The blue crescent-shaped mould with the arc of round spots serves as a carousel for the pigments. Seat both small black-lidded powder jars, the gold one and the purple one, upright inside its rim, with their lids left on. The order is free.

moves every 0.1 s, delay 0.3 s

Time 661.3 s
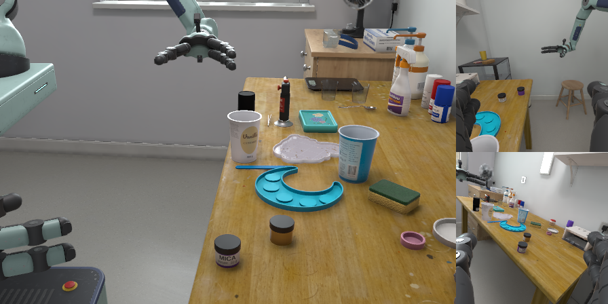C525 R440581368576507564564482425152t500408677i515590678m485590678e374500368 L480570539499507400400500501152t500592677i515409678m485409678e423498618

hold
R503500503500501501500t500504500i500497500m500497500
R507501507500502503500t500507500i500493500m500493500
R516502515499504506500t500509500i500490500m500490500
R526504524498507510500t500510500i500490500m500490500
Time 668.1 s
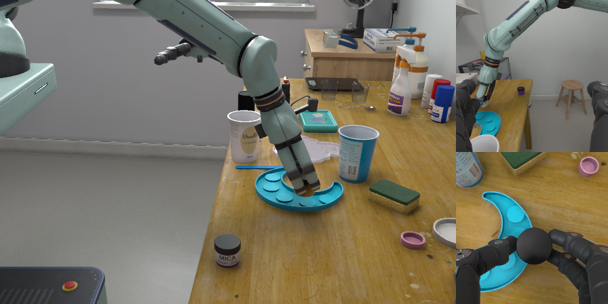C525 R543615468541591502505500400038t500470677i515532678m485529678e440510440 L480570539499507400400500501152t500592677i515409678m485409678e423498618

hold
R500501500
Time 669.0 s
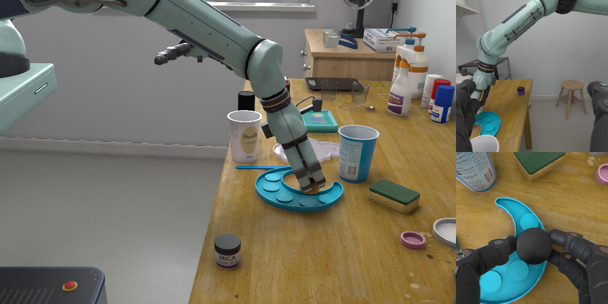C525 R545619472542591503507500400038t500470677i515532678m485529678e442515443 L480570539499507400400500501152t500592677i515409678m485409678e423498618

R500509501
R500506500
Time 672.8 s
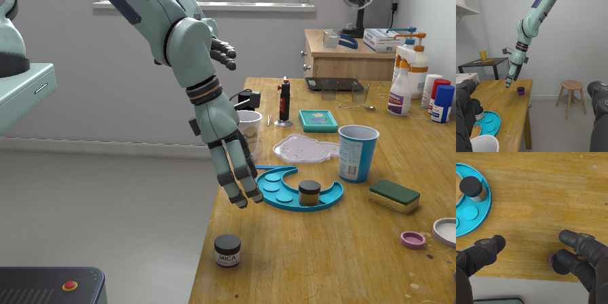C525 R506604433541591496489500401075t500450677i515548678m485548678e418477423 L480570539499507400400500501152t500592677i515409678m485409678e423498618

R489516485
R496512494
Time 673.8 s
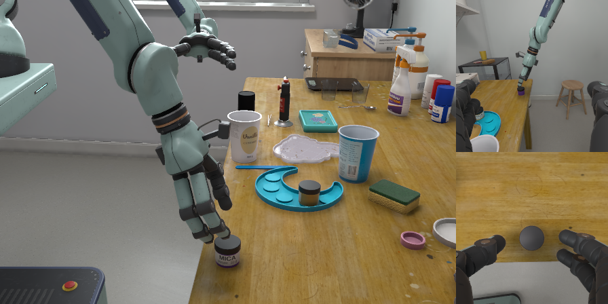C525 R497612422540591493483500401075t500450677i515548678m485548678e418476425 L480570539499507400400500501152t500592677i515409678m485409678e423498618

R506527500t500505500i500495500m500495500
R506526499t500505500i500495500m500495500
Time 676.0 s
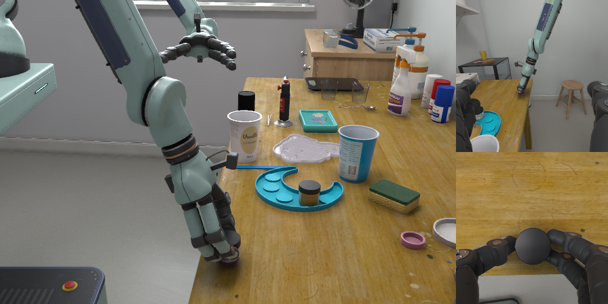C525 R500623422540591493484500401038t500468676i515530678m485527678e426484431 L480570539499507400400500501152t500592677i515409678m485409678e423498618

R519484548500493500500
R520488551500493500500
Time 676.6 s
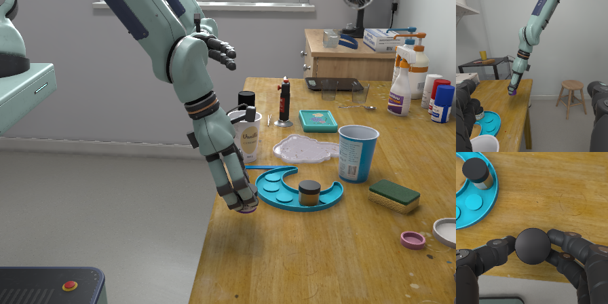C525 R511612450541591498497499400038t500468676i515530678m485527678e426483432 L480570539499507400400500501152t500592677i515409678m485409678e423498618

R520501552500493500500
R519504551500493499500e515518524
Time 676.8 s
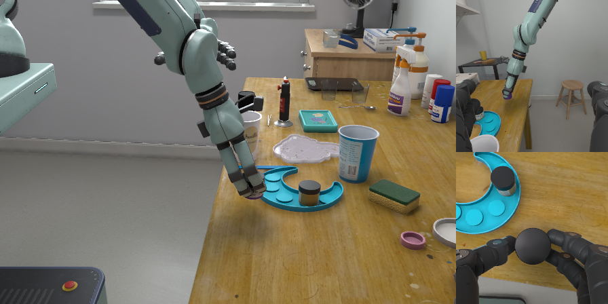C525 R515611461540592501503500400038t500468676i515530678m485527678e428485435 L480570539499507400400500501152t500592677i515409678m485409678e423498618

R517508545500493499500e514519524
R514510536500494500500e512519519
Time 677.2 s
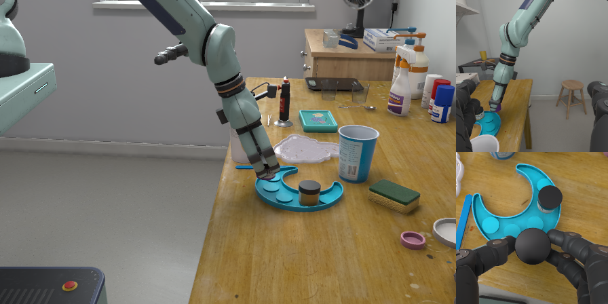C525 R522613482540592505513499401038t500468676i515530678m485527678e435493445 L480570539499507400400500501152t500592677i515409678m485409678e423498618

R502508505
hold
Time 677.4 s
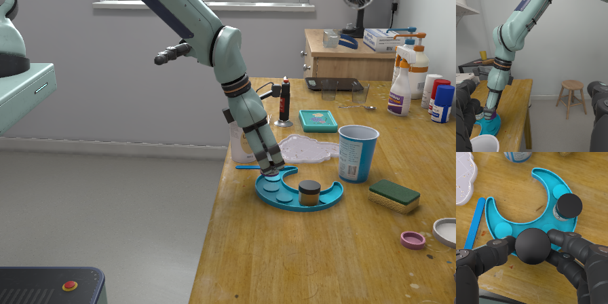C525 R525615488539592506516500401038t500468676i515530678m485527678e437497447 L480570539499507400400500501152t500592677i515409678m485409678e423498618

hold
R500500499
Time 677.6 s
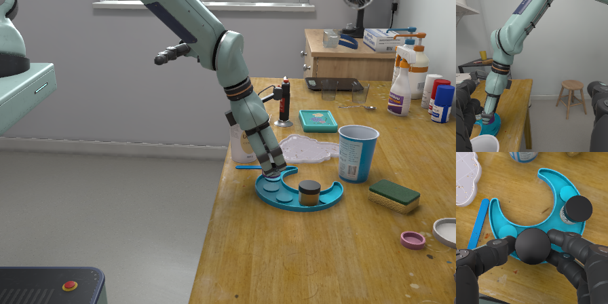C525 R525617489540591507517500401038t500468676i515530678m485527678e437499448 L480570539499507400400500501152t500592677i515409678m485409678e424498618

hold
R500501500
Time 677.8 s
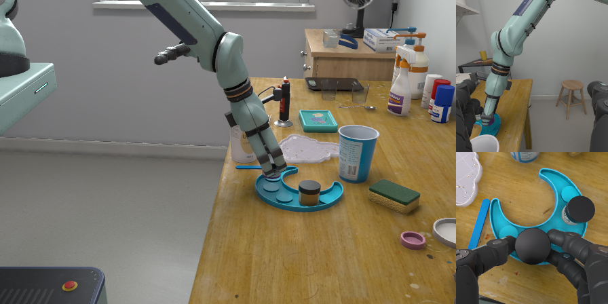C525 R525617489540591507517500401038t500468676i515530678m485527678e437499448 L480570539499507400400500501152t500592677i515409678m485409678e424498618

R500505500
R500509500
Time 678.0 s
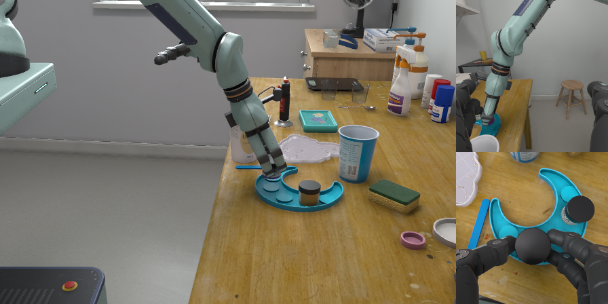C525 R525617489540591507517500401038t500468676i515530678m485527678e437499448 L480570539499507400400500501152t500592677i515409678m485409678e424498618

R500512500
R500513500
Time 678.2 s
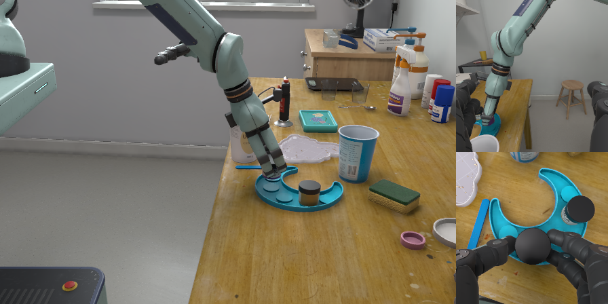C525 R525618489540591507517500401038t500468676i515530678m485527678e438499449 L480570539499507400400500501152t500592677i515409678m485409678e424498618

R500512500
R500509500
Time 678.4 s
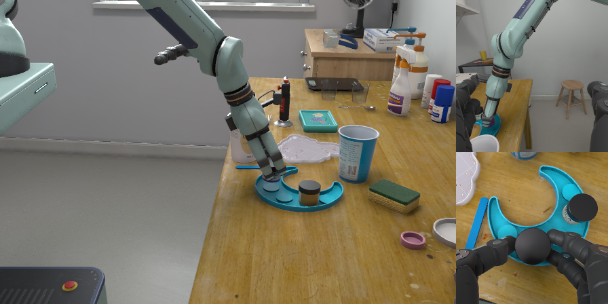C525 R525621489540591507517500401038t500468676i515530678m485527678e438501449 L480570539499507400400500501152t500592677i515409678m485409678e424498618

R500506500
R500503500
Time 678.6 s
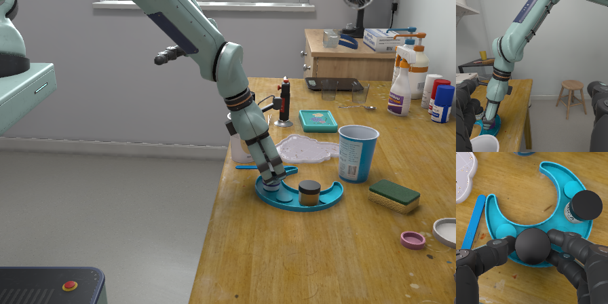C525 R525624489540591507517500401038t500468676i515530678m485527678e439503450 L480570539499507400400500501152t500592677i515409678m485409678e423498618

hold
hold
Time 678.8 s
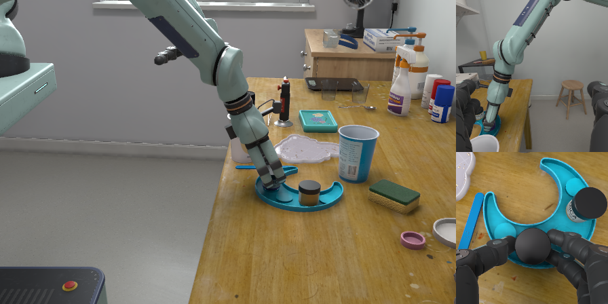C525 R525625489540591507517500401038t500468676i515530678m485527678e439504450 L480570539499507400400500501152t500592677i515409678m485409678e423498618

Rt500505499i500495499m500496499
R499501499t500501500i500499500m500499500
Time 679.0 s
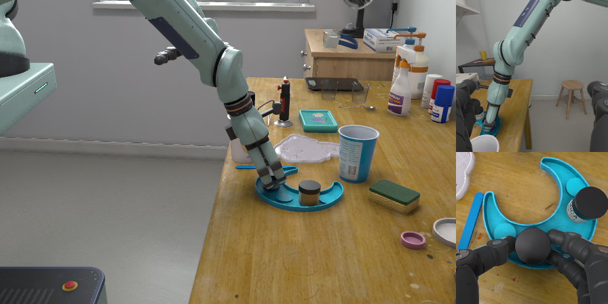C525 R525625489540591507517500401038t500468676i515530678m485527678e439504450 L480570539499507400400500501152t500592677i515409678m485409678e424498618

Rt500499500i500501500m500501500
hold
Rt500500499i500501500m500501500
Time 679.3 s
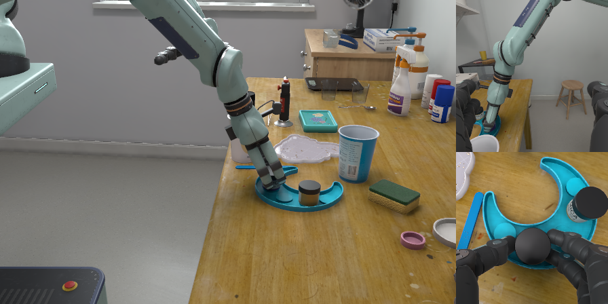C525 R525625489540591507517500401038t500467676i515530678m485527678e439504450 L480570539499507400400500501152t500592677i515409678m485409678e424498618

R500501500t500499500i500502500m500502500
Rt500496500i500506500m500505500
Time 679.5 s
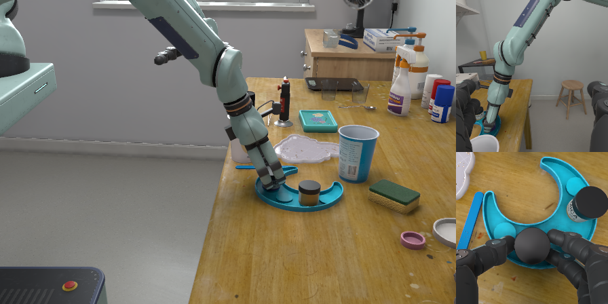C525 R525625489540591507517500401041t500466676i515531678m485528678e439503450 L480570539499507400400500501152t500592677i515409678m485409678e424498618

Rt500493500i500507500m500509500
Rt500494500m500508500
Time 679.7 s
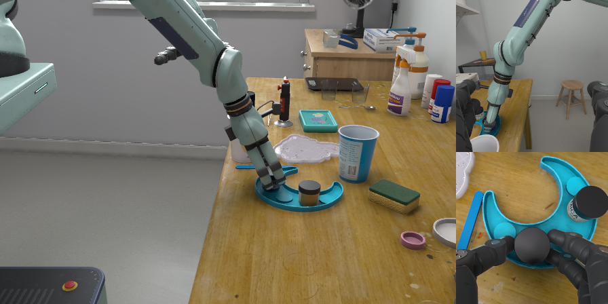C525 R525625489540591507517500401042t500465676i515531678m485528678e439504450 L480570539499507400400500501152t500592677i515409678m485409678e423498618

Rt500498501
Rt500501501
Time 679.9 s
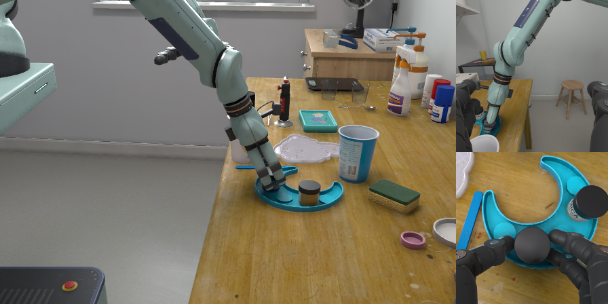C525 R525626489540591507517500401047t500463676i515534678m485531678e439504450 L480570539499507400400500501152t500592677i515409678m485409678e424498618

hold
Rt500501500
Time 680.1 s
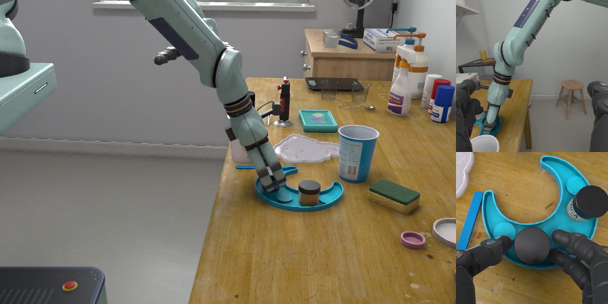C525 R525626489540591507517500401056t500460677i515538678m485538678e439504450 L480570539499507400400500501152t500592677i515409678m485409678e424498618

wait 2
R500494500t500497500i500503500m500503500
R500486500t500493500i500507500m500507500
R498473499t500490500i500510500m500510500
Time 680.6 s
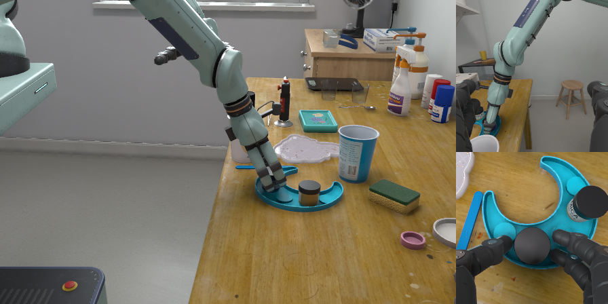C525 R525625489540591507517500401055t500461677i515538678m485538678e439504450 L480570539499507400400500501152t500592677i515409678m485409678e424498618

R494464499t500489500i500511500m500511500
R484458498t500489500i500511500m500511500
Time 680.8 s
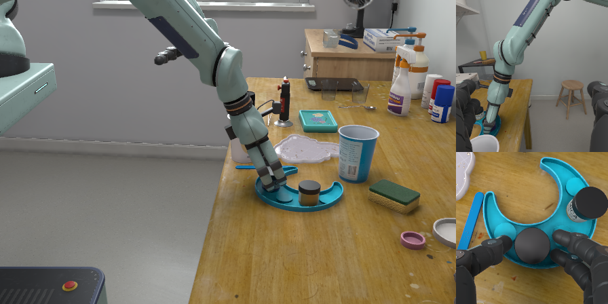C525 R525624489540591507517500401058t500459677i515540678m485539678e439503450 L480570539499507400400500501152t500592677i515409678m485409678e424498618

R473458496t500489500i500511500m500511500
R466462494m500508500
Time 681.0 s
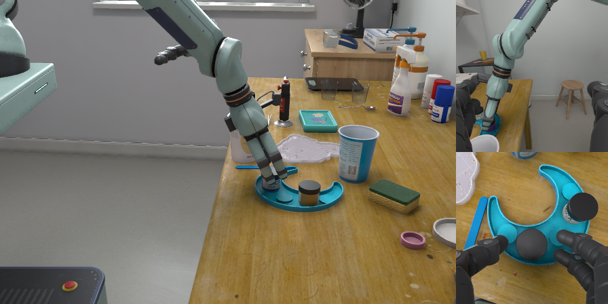C525 R524616489540591507517500401074t500451677i515548678m485547678e437497448 L480570539499507400400500501152t500592677i515409678m485409678e424498618

R463469493
R466477494e476467496
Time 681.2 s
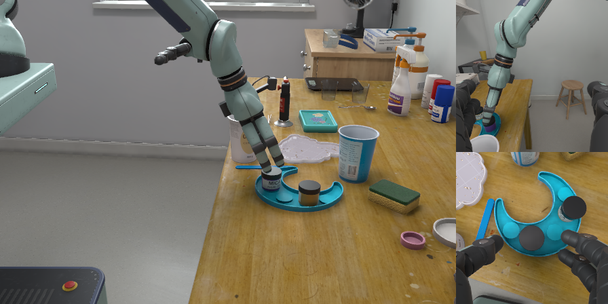C525 R519607488541591507517500401088t500444677i515554678m485554678e432488446 L480570539499507400400500501152t500592677i515409678m485409678e424498618

R471483496
R480490497
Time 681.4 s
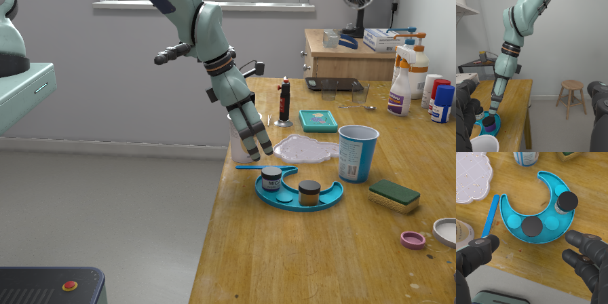C525 R512600486541591507517500401095t500440677i515558678m485558678e426479444 L480570539499507400400500501152t500592677i515409678m485409678e424498618

R487494498
hold
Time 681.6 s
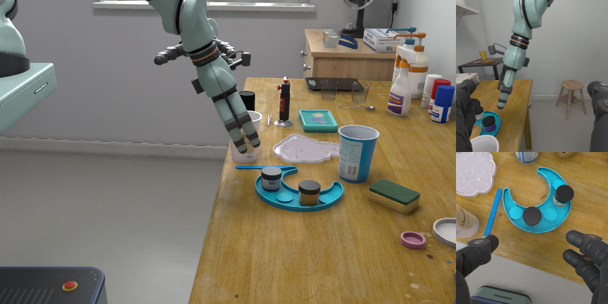C525 R505596485541591507517500401095t500440677i515558678m485558678e422473444 L480570539499507400400500501152t500592677i515409678m485409678e424498618

hold
hold
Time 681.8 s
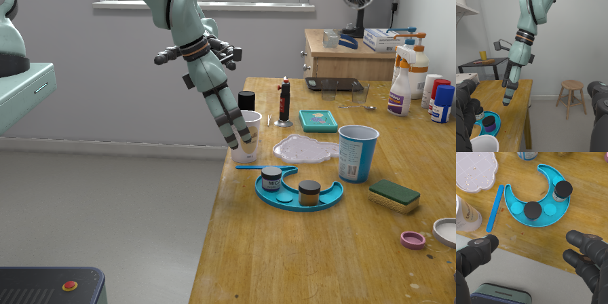C525 R502594485541591507517500401096t500440677i515558678m485558678e420471443 L480570539499507400400500501152t500592677i515409678m485409678e424498618

hold
hold
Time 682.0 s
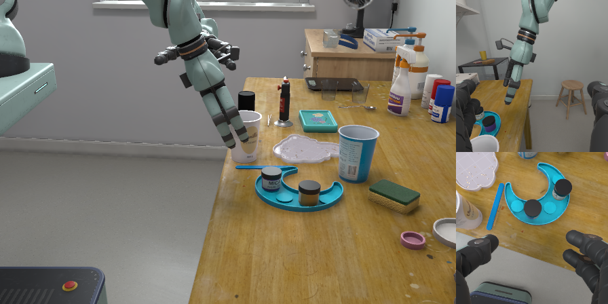C525 R502594485540591507517500401096t500440677i515558678m485558678e419471443 L480570539499507400400500501152t500592677i515409678m485409678e424498618

hold
hold
hold
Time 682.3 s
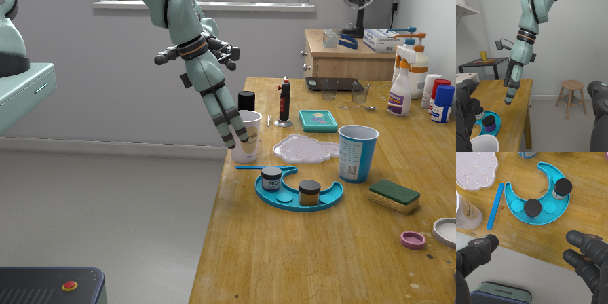C525 R502594485540591507517500401096t500440677i515558678m485558678e420471443 L480570539499507400400500501152t500592677i515409678m485409678e424498618

hold
hold
hold
R499500500
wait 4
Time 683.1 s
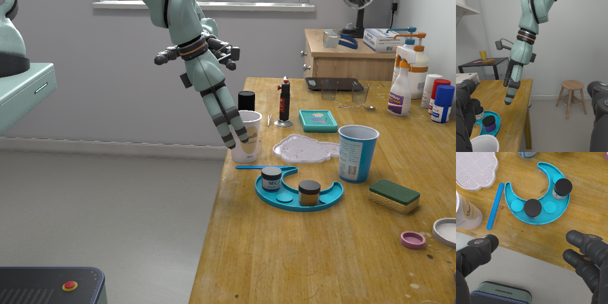C525 R502594485540591507517500401096t500440677i515558678m485558678e419471443 L480570539499507400400500501152t500592677i515409678m485409678e424498618

hold
hold
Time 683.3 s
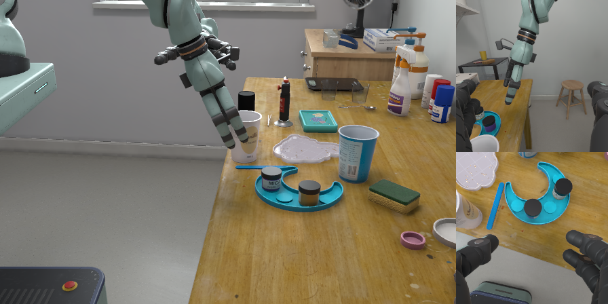C525 R502594485540591507517500401096t500440677i515558678m485558678e419471443 L480570539499507400400500501152t500592677i515409678m485409678e424498618

hold
hold
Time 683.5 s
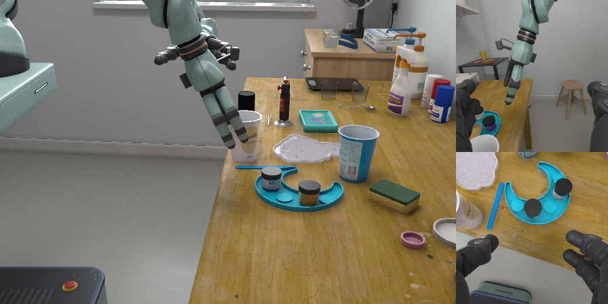C525 R502594485540591507517500401096t500440677i515558678m485558678e419471443 L480570539499507400400500501152t500592677i515409678m485409678e424498618

done
